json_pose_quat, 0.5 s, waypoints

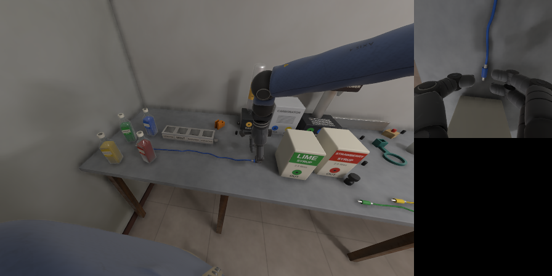R 649 122 60, 6 -11 -99, 88 48 0, 29, tips 0 -26 158, 15 25 160, -15 25 160. Base. Head 35 40. Camera 125 47 569, 62 44 -65, 58 -81 0
{"arm": {"position": [0.649, 0.122, 0.060], "rotation": [0.052, 0.508, 0.859, -0.031], "gripper": 0.029, "thumb": [0.000, -0.026, 0.158], "index": [0.015, 0.025, 0.160], "middle": [-0.015, 0.025, 0.160]}, "base": [0.000, 0.000, 0.000], "head": [0.619, 0.700]}

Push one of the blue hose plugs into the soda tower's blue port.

{"arm": {"position": [0.649, 0.132, -0.006], "rotation": [0.056, 0.542, 0.838, -0.030], "gripper": 0.030, "thumb": [0.000, -0.027, 0.159], "middle": [-0.015, 0.024, 0.161]}}
